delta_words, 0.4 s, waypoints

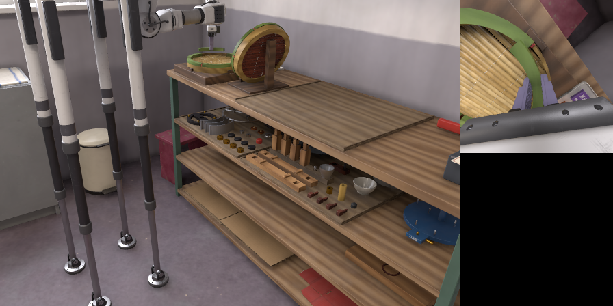R -95 426 2197, -1 100 0, -9 -1 100, 19. Base. Camera 1365, 1 44 90, 100 -2 0

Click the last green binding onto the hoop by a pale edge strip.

R right 4 down 4 tipaway 0 close 9 B500500500
